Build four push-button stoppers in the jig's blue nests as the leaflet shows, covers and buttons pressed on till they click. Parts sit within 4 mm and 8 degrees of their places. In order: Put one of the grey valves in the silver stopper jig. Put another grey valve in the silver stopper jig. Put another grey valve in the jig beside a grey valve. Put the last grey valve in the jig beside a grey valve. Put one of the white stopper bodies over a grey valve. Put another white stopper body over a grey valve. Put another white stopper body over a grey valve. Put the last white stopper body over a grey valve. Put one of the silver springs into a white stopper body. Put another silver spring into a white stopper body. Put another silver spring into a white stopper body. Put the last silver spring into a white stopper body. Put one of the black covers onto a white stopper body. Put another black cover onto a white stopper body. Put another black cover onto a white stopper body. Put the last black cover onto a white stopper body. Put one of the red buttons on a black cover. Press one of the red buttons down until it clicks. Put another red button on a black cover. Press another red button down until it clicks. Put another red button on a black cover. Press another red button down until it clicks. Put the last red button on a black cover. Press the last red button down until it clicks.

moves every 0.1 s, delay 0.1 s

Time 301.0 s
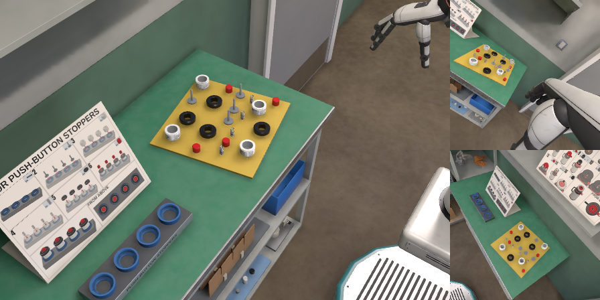C548 R634730557500600499418500557136t521485675i530648677m506649678r482650673l460647646e671645442

hold
Ri499500500m500498500
Ri497500500m500473498r500485502l500497502
Ri494500500m501437479r501441491l502469509
Ri493500499m502424446r502417458l509424494
Rm503447440r503432425l510415454
Rm502479458r502470436l506448436
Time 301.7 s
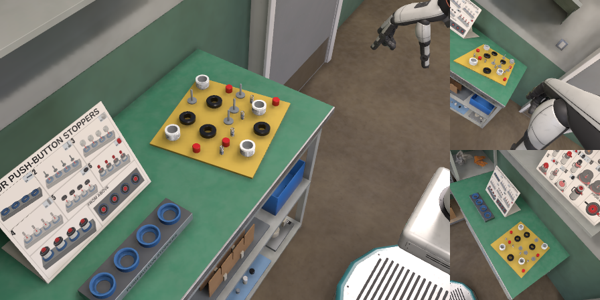C548 R634730557500600499418501557109t521484675i524647677m507583653r483587660l464607654e671645442

Rm501496485l501487452
R500500500m500498491r501500492l500500482
Rm500500494r501500497l501500497
Rm500500495l501500497 B503503500
Rl501500497 B510510501
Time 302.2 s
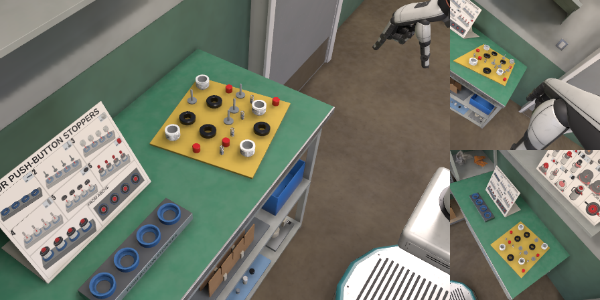C548 R634730557500600499418500557097t521484675i522643678m509562607r486557595l469554589e671645442

Rl501500497 B520519502
Rl501501498 B530527503
Rl500501499 B538534503
Rl500501499 B542538503
B544541504
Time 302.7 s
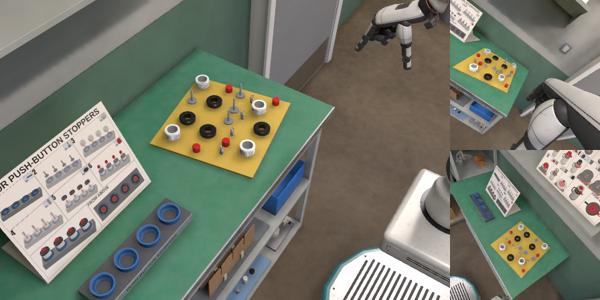C548 R617730554500600499418500557097t521484675i522643678m509562606r486557594l470555585e655645440

B544541504
B541538504
B536534503
B530528502
B521519502
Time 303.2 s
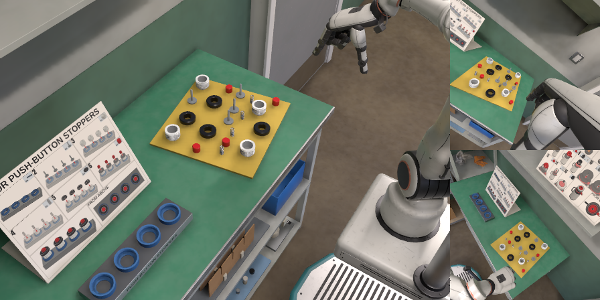C548 R584730549500600499417501555097t521484675i522643678m509562606r486557594l470555585e624645435

B510509501
hold
hold
hold
hold
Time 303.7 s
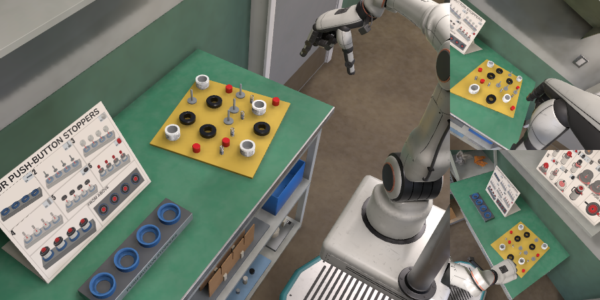C548 R577730548500600499417501555097t521484675i522643678m509562605r486557594l470555585e616645433

hold
hold
R493501504t500503501i500499500
R484504510t500508501i500493500
R473507517501499500500t500511501i500492499
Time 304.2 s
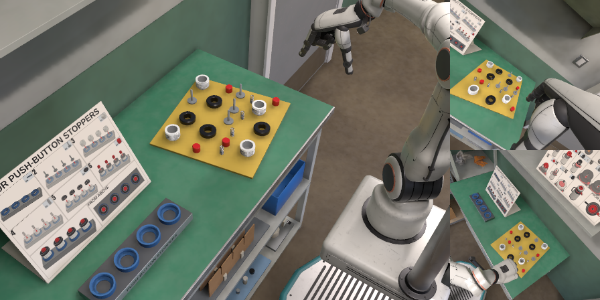C548 R574731549500600499417501555094t522486676i522640679m509562605r486557594l470555585e616645434

R465509522501499501500t500512500i500492499
R459510525501499502500t500512500i500491499
R457510527502499502500t500513500i500488500
R457510527502499502500t500513500i500487500
R457510526502499503500t500512500i500487500
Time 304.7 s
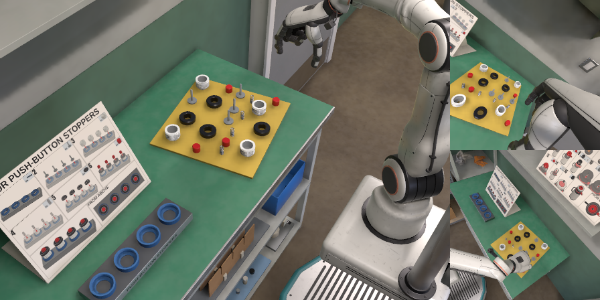C548 R554736562500600499415500553065t522506677i522623678m509562605r486557594l470555585e613645451

R457510527503498503500t500511500i500487500
R457510527503498503500t500510500i500488500
R457510527503499503500t500510500i500488500
R457510527t500510500i500489500
R459509525502500503500t499510500i499489500
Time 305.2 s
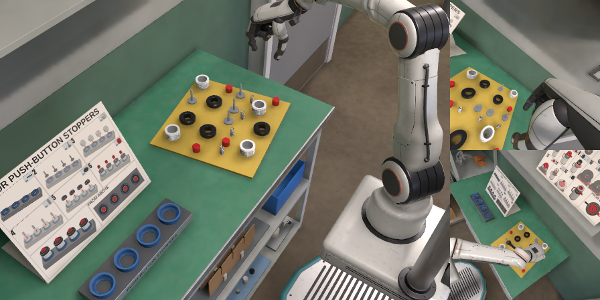C548 R530742577497600501414497551038t522524677i522603678m509562605r486557594l470555585e603651470

R463508522t500510500i500489500
R471506517502500502500t500510500i500488500
R481503511t500511500i500495500
R491500505t500511500i500496500
Rt500503499i500494499
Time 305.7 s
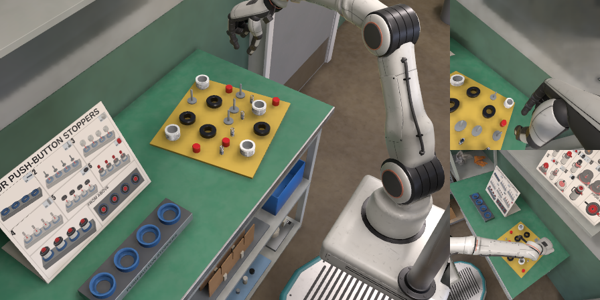C548 R514746586496600502414496550014t521540677i522589678m509562605r486557594l470555585e594659482

Rt502514495i503481494m500500497r499501497l500501497
Rt500503500i499500500m500500501r499500500l500500499
Rt501509498i501494498m500500499r500500499l500500499
Rt502519494i503484493m500500496r500501497l501500497
Rt499497502i499506502m500500501r500500501l501500501
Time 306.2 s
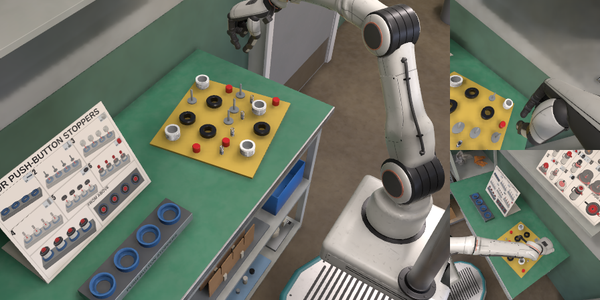C548 R513746586495600503414494551000t522552674i523577675m509562604r486557592l470556583e594659483

R501498499m500500502
Rr500500503
Ri499505501l500500501
R501499499
hold
R501501499
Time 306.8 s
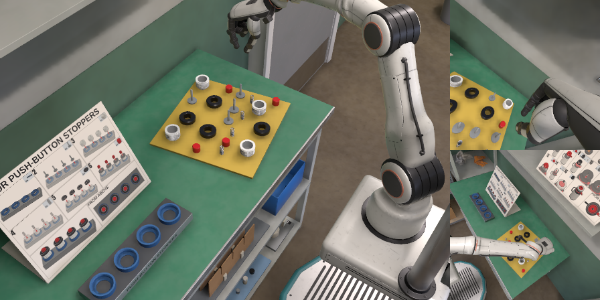C548 R513746586495600503414494551006t521547677i522586678m509562605r486557594l470555585e594659482

R501506499e500507500
R501513499e500515500
R500520499e500520500
R500524499e499521501
R501523498e500520501
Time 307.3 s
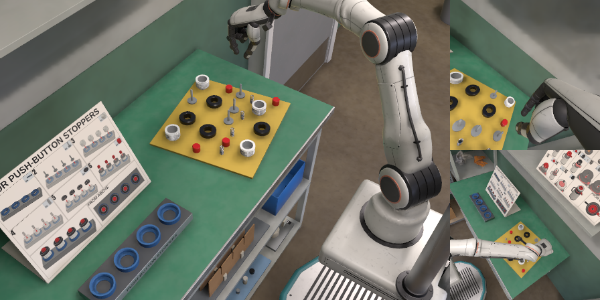C548 R513753586495600503414494551006t521547677i522586678m509562605r486557594l470555585e594665483

R501519499e500520500
R501518499e500521500
R500520499e500522500
R500521499e500522501
R500519499e500521500
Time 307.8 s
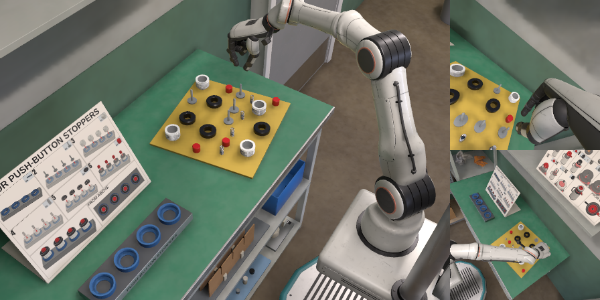C548 R514766586495600503414494551006t521547677i522586678m509562605r486557594l470555585e594676483

R501519499e500521500
R501518499e500521500
R501514500e500520500
R500507500e500513499
hold
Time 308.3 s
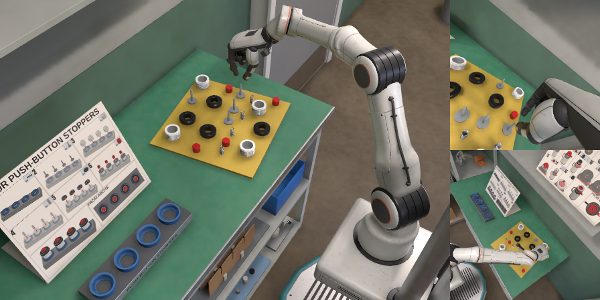C548 R514775586495600503414494551006t521547677i522586678m509562605r486557594l470555585e594688482

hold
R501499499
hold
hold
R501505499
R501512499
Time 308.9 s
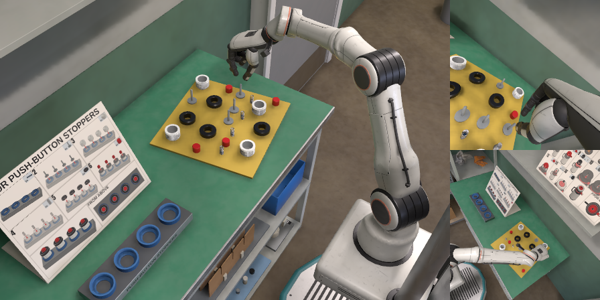C548 R514775586495600503414494551006t521547677i522586678m509562605r486557594l470555585e594689482

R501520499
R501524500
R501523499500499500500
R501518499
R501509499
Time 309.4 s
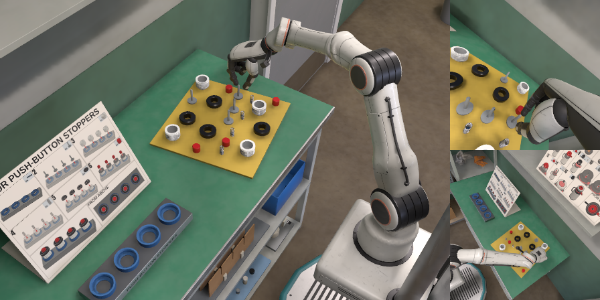C548 R514787586495600502413495550006t521547677i522586678m509562605r486557594l470555585e593691485

R501503499
hold
hold
R500492499
R500485499
R500476500
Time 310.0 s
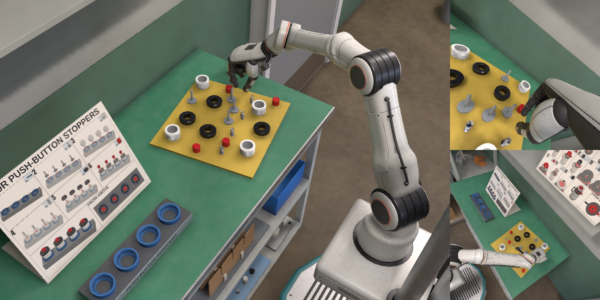C548 R514788586495600502413494550006t521547677i522586678m509562605r486557594l470555585e592691485

R501472499
R501474499
R501483499
R500492500
hold
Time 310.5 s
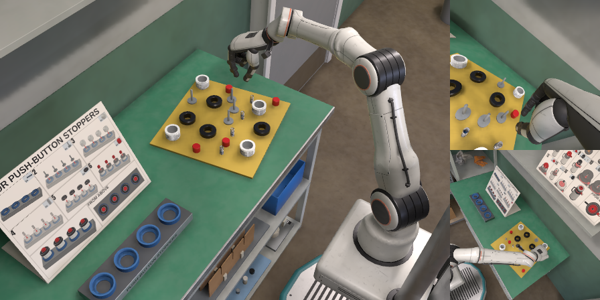C548 R514776586495600503413494550006t521547677i522586678m509562605r486557594l470555585e594689483

R501499499
hold
R500499498
R496499496
R492499493
R487499489
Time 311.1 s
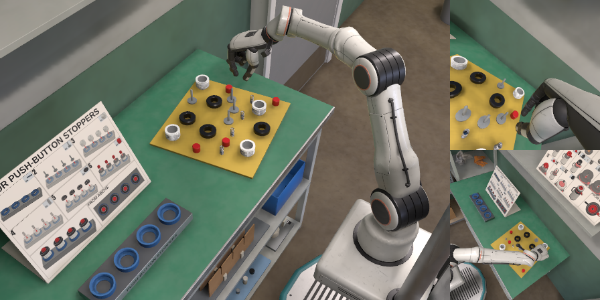C548 R513775586495600502413494550006t521547677i522586678m509562605r486557594l470555585e593689482

R483499486
R486498488
R491498492
R496499496
R499500498
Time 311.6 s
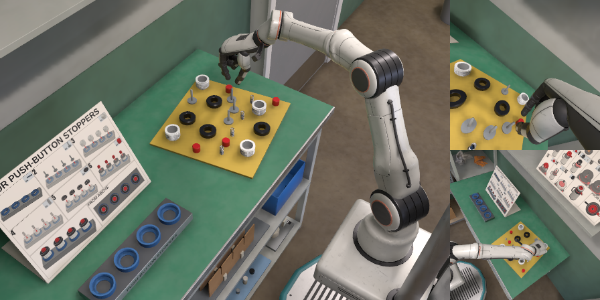C548 R506775580495600503413494550006t521547677i522586678m509562605r486557594l470555585e592688480

hold
hold
R500507499500501501500
R500515500
R500523500
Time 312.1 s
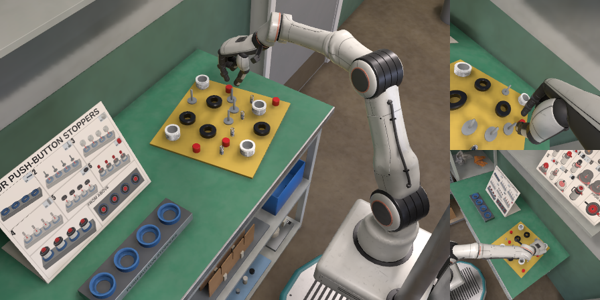C548 R506778580494600502414494551006t521547677i522586678m509562605r486557594l470555585e591688480

R501524500
R501520499
R501514499
R500506499
hold
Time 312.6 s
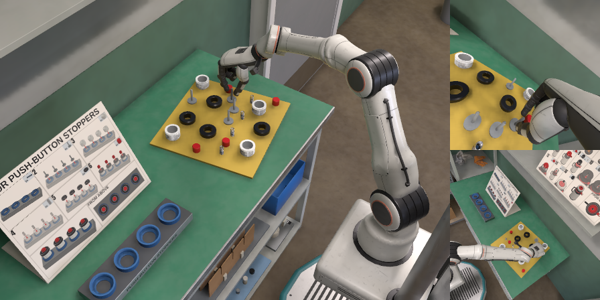C548 R506788580494600502414494551006t521547677i522586678m509562605r486557594l470555585e590690483

hold
R501499499t500505500i500497500
Rt500507500i500495500
Rt500507500i501494500
Rt500506500i501494500
Rt500506500i501494500
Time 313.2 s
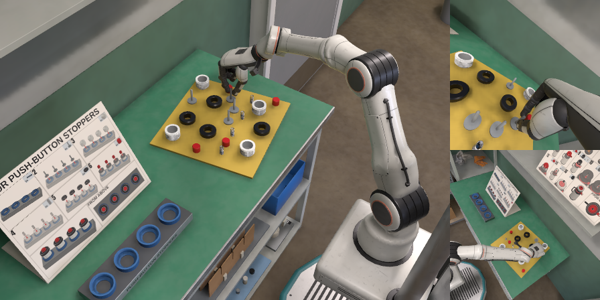C548 R506788580494600503414494551000t521553677i523581679m509562605r486557594l470555585e590690483

Rt500503499i500497499
Rt500504498i500496498m500500497r500500497l500501497
R500498499m500500495r500500496l501500496
R500495499r500500496l501501496
R500487499m500500496r500501496l501501497
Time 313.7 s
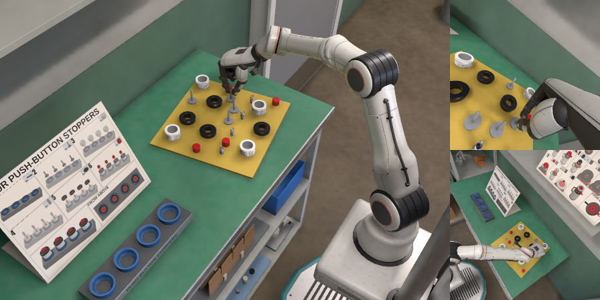C548 R505788580494600503414494551000t521554677i523580678m509562601r486557591l470556582e590690482

R500479498
R494470489
R487466478t501504499m500500498r500501498l500500499
R480471467
R475481460
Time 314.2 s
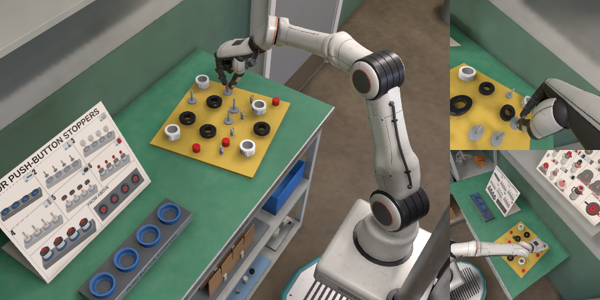C548 R502774574494600503414493551000t521554677i523580678m509563598r486558587l470557579e591686477

R472490456500499499500
R472493455
R472496455499498500500
R472498456
R472499455
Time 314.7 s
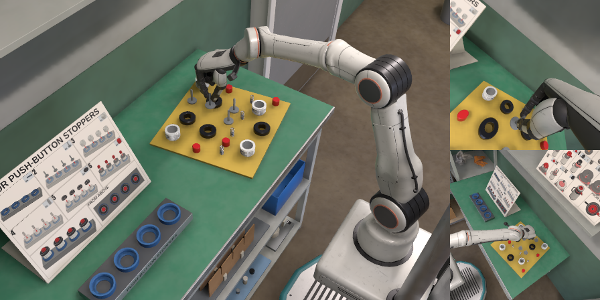C548 R487770550495600503413494549000t521554677i523580678m509563597r486559586l470557578e591682465

R472499455500499500500
R472499455500498500500
R472499455499498501500
R473499455
R473499455500498500500
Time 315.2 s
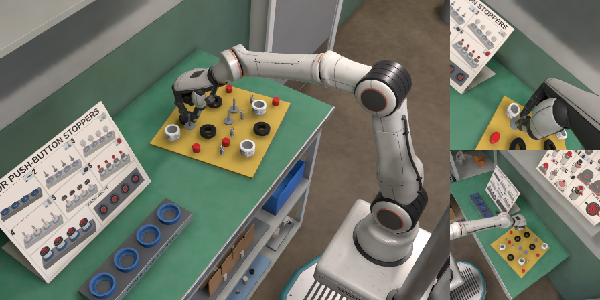C548 R471770525495600502412494548000t521554677i523580678m509563597r486559586l470557578e589680457

R473499455500498500500
R474499453
R476499453499498501500
R477499453
R478499453
